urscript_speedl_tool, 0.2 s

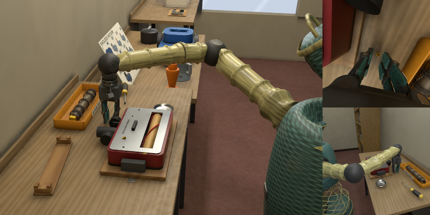R -192 764 1443, 0 100 -1, -99 0 13, 26. Camera 744, 1 44 90, 100 -2 0

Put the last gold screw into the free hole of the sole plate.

speedl(in_tool([-0.003, 0.001, -0.001, 0.01, 0.00, 0.00]), a=5)
rq_move(234)
